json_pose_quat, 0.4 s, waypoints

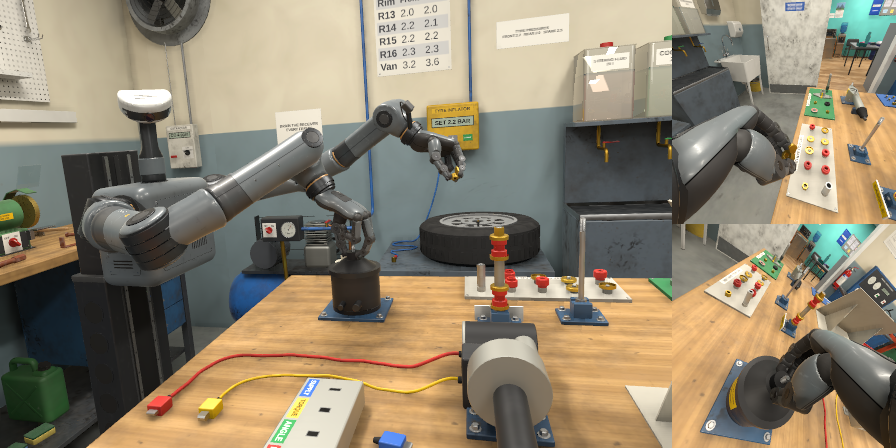R 611 -92 135, -1 0 -100, 99 -16 -1, 21, tips 17 25 123, 25 63 124, 6 63 124, -13 40 62. L 800 149 266, 33 -46 -82, -81 -59 0, 9, tips 17 -32 124, 25 -59 125, 6 -55 125, -14 -43 56. Base. Camera 902 -1044 374, -32 93 -18, 95 31 -7
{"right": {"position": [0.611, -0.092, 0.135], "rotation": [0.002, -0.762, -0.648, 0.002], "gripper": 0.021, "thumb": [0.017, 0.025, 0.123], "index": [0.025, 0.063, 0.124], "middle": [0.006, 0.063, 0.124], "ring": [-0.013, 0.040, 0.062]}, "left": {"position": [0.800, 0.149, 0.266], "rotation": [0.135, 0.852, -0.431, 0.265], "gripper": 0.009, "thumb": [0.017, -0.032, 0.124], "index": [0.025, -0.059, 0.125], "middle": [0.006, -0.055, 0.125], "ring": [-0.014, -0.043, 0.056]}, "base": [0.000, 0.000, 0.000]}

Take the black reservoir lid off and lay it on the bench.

{"right": {"position": [0.610, -0.092, 0.182], "rotation": [0.002, -0.761, -0.648, -0.001], "gripper": 0.006, "thumb": [0.019, 0.048, 0.116], "index": [0.024, 0.051, 0.121], "middle": [0.006, 0.052, 0.120], "ring": [-0.013, 0.041, 0.058]}, "left": {"position": [0.799, 0.149, 0.267], "gripper": 0.000, "thumb": [0.019, -0.043, 0.121], "index": [0.024, -0.050, 0.122], "middle": [0.006, -0.053, 0.123], "ring": [-0.013, -0.041, 0.058]}}
